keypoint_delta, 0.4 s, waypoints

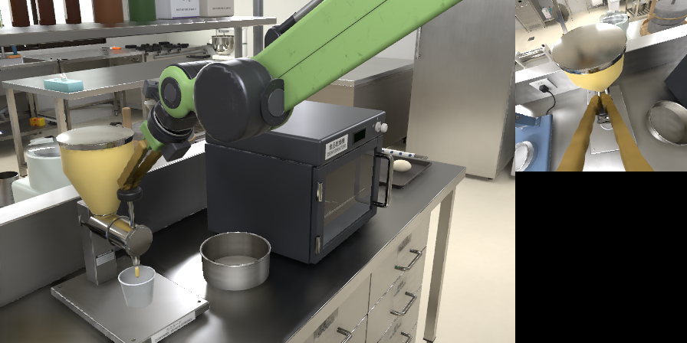R -225 303 817, -53 70 47, 66 0 75, 0. Camera 577, 0 33 94, 100 0 0

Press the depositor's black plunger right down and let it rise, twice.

R500526500500500500500500500
